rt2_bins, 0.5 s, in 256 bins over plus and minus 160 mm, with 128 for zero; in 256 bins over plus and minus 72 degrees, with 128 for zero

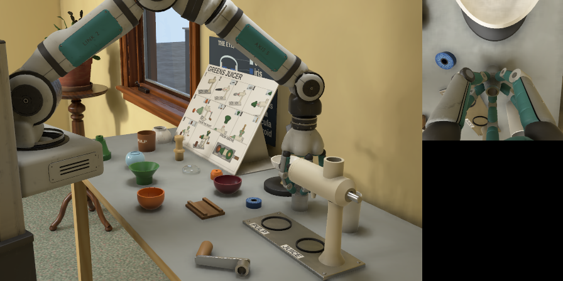R 543 -386 60, 0 0 -100, -2 -100 0, 28, tips 0 -22 147, 20 -6 147, 13 18 147, -13 18 146, -22 -7 147. Base. Camera -488 -1051 532, 70 66 -28, 68 -73 0

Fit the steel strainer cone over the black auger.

0 127 129 159 127 130 128 235 128 129 127 127 128 127 127 127 127 129 127 127 129 128 127 128 128 128
